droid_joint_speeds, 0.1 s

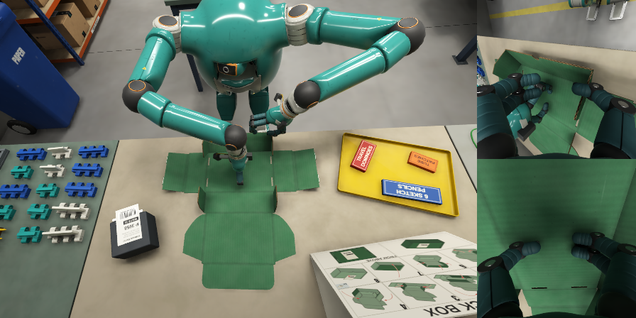R joints 119 36 -90 85 98 -76 -106, 515 11 2, 0 0 -100, -100 0 0, 43, tips 0 -31 130, 12 29 130, -12 29 130. L joints 117 81 -88 126 118 -50 -28, 403 88 92, -6 -54 -84, -5 84 -54, 43, tips 0 30 129, 12 -30 131, -12 -30 131. Torso joints 385. Base. Camera 863 71 785, -45 -8 -89, -1 100 -9

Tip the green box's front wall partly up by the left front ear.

[0.00, 0.00, 0.00, 0.00, 0.00, 0.00, 0.00, 0.63, 0.000, 0.000, 0.000, 0.000, 0.000, 0.000, 0.000, 0.012, 0.010, -0.05, -0.08, 0.06, -0.22, -0.05, 0.00, -0.17, 0.65, 0.000, 0.000, 0.000, 0.000, 0.000, 0.000, 0.000, 0.000, 0.000, 0.000, 0.000, 0.000, 0.00]
